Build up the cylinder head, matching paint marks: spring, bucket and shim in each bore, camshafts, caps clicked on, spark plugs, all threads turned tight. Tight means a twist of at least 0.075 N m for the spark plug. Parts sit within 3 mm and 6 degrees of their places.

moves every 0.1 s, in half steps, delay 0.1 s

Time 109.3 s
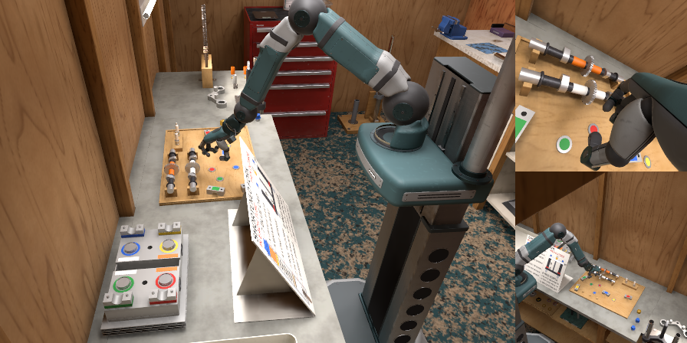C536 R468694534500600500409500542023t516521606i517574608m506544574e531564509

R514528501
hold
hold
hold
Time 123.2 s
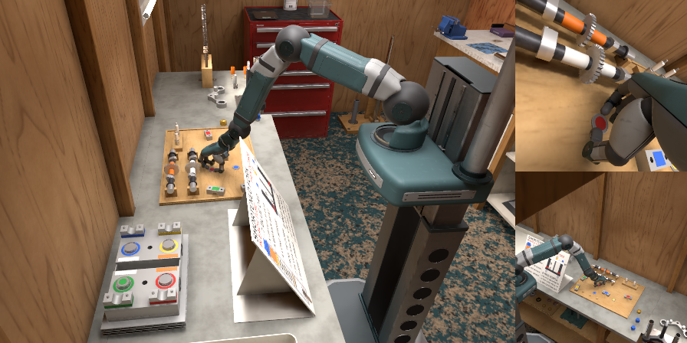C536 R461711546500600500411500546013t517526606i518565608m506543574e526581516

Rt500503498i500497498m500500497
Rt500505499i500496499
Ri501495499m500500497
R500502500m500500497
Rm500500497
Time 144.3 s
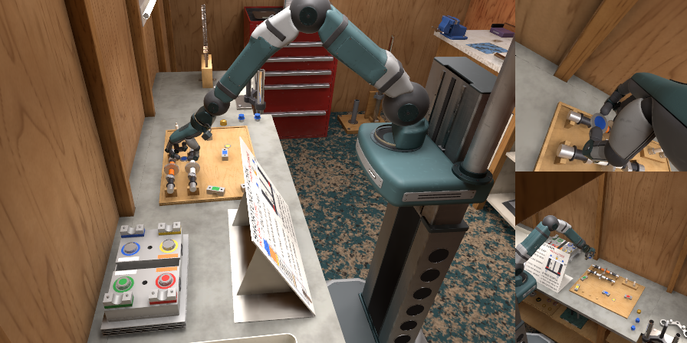C536 R442670498500600500401500514013t518527607i518565608m506545562e531554487

R460496367500476500500
R460502365500478502500
R462512363498478502500
R464522366500478500500
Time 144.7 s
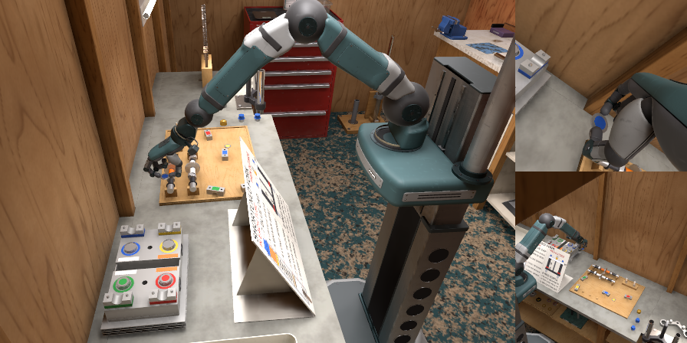C536 R433670470500600500400500497013t518527607i518565608m506545562e527560475

R466532370500480500500
R466538372498480502500
R463544382498484502500
R464548398500486500500
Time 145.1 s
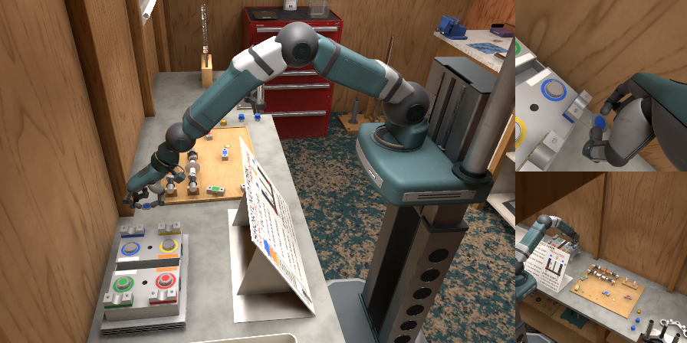C536 R425677443500600500402500482013t518527607i518565608m506545562e521573463

R471542422500490500500
R479532449500494502500
R490516473t498504498
R496506492500498502500
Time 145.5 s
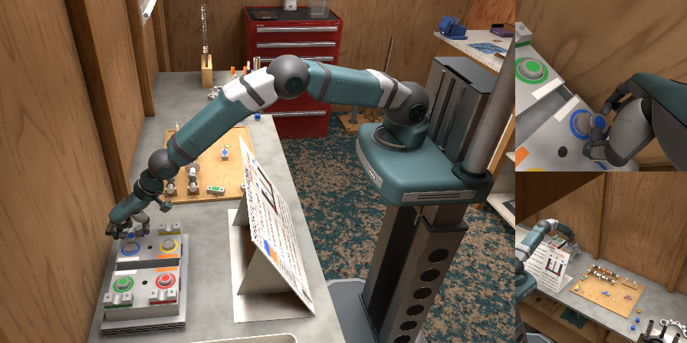C536 R420685428501600500403501475013t517527607i518565608m506545562e518585458

R500500500500500502500
hold
R500498500
hold
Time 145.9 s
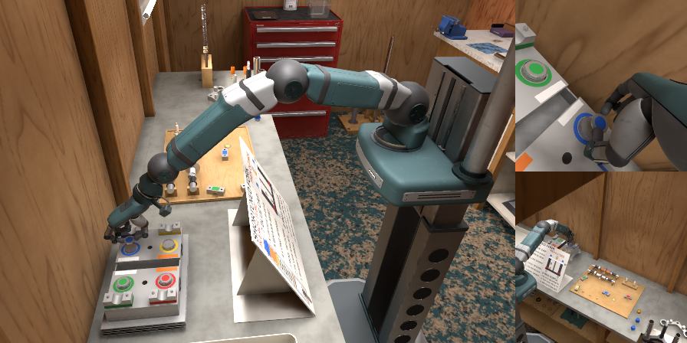C536 R420685428500600500403500475013t516527607i518566608m506545562e518585458

R498504500
R496512500
R496516500
R498518500
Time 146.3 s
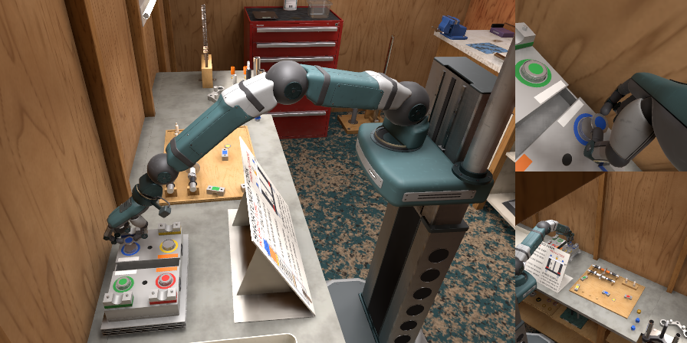C536 R419686428500600500403500475013t516527607i518566608m506545562e518587458

R500518500
R500518500t500503499i501495498
R500514500t500501499i500498499
Rt500499500i500501500
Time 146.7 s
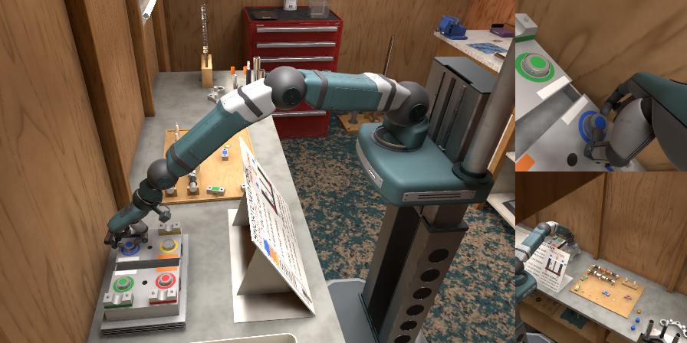C536 R419690428500600500403500475013t516527607i518565608m506545562e517590457

Rt500496501i500504500
Rt499494500i499506500
Rt500496500m500499502
hold
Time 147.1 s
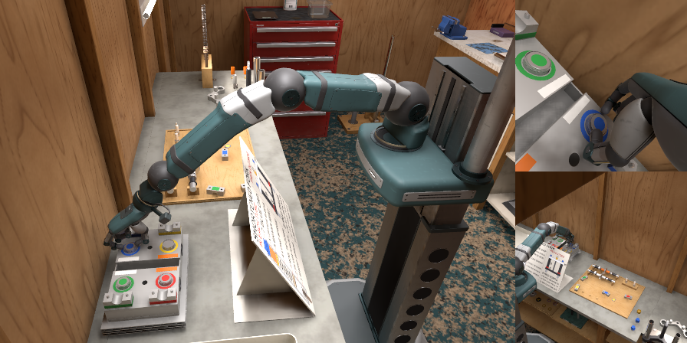C536 R419690428500600500403500475019t515523607i517570608m506545562e517590457

Rm500499505
Rm500500506
Rt501500500m500500506
Rm500500506
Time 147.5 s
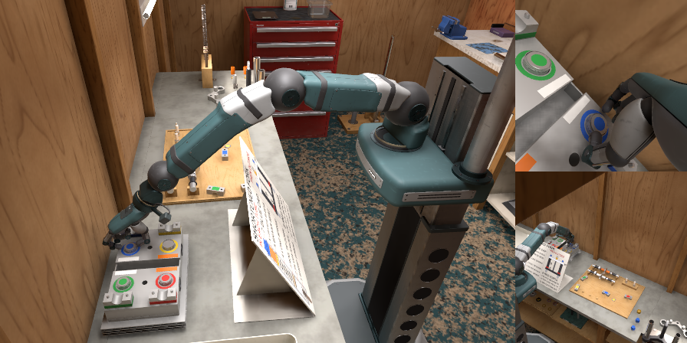C536 R419691428500600500403500475020t516522607i517572608m506544568e517590457

Rm500500505
hold
R500496502
R500476500
